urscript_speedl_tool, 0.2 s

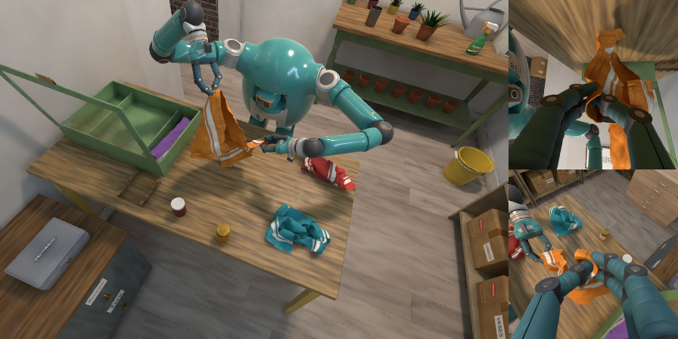R -92 572 718, 28 72 -63, -86 -10 -50, 0, tips 0 -7 146, 12 4 147, -12 3 147. L 112 821 720, -71 51 49, -57 0 -82, 0, tips 0 7 146, 12 -3 147, -12 -5 147. Base. Camera 1021, 8 81 58, 100 -9 0

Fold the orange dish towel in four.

speedl(in_tool([-0.040, 0.015, 0.004, 0.00, -0.11, 0.68]), a=5) # right
rq_move(254) # right
set_thumb([0.000, 0.000, 0.000]) # right
set_index([0.000, 0.000, 0.000]) # right
set_middle([0.000, 0.000, 0.000]) # right
speedl(in_tool([-0.014, 0.010, -0.097, -0.13, 0.24, -0.09]), a=5) # left
rq_move(255) # left
set_thumb([0.000, 0.000, 0.000]) # left
set_index([0.000, 0.000, 0.000]) # left
set_middle([0.000, 0.000, 0.000]) # left
set_base([0.000, 0.000, 0.00])
